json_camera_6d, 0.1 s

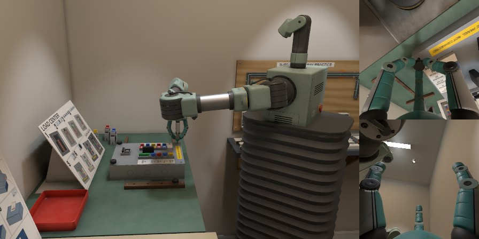R 455 -189 1557, -7 -91 -41, -47 -33 82, 142, tips 0 -82 147, 71 41 147, -71 41 147. L -10 84 1476, -1 96 28, 1 28 -96, 20, tips 0 18 146, 15 -9 146, -16 -9 146. Base. Camera 604, 1 -96 -29
{"right": {"position": [0.455, -0.189, 1.557], "rotation": [0.878, -0.253, 0.407, -0.473, -0.326, 0.818], "gripper": 0.142, "thumb": [0.000, -0.082, 0.147], "index": [0.071, 0.041, 0.147], "middle": [-0.071, 0.041, 0.147]}, "left": {"position": [-0.010, 0.084, 1.476], "rotation": [1.000, 0.008, 0.016, 0.013, 0.283, -0.959], "gripper": 0.020, "thumb": [0.000, 0.018, 0.146], "index": [0.015, -0.009, 0.146], "middle": [-0.016, -0.009, 0.146]}, "base": [0.000, 0.000, 0.000]}

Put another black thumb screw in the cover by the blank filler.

{"right": {"position": [0.455, -0.189, 1.556], "rotation": [0.878, -0.254, 0.407, -0.474, -0.325, 0.818], "gripper": 0.142, "thumb": [0.000, -0.082, 0.147], "index": [0.071, 0.041, 0.147], "middle": [-0.071, 0.041, 0.147]}, "left": {"position": [-0.008, 0.086, 1.477], "rotation": [1.000, 0.008, 0.015, 0.012, 0.283, -0.959], "gripper": 0.005, "thumb": [0.000, 0.008, 0.142], "index": [0.003, -0.002, 0.140], "middle": [-0.003, -0.003, 0.139]}, "base": [0.000, 0.000, 0.000]}
